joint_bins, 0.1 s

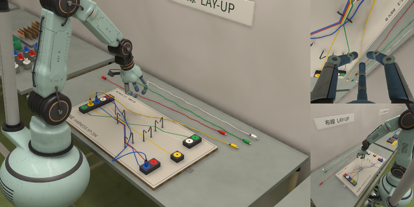R joints -3 3 132 -5 19 3, 405 12 153, 33 -1 -94, 94 8 33, 25, tips 0 -21 147, 18 10 147, -18 10 147. Torso joints 291. Base. Camera -582 -1177 1044, 57 63 -52, 73 -68 -1

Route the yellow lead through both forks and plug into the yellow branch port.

143 136 117 149 139 80 45 128 128 128 128 128 128 128 128 128 128 128 128 128
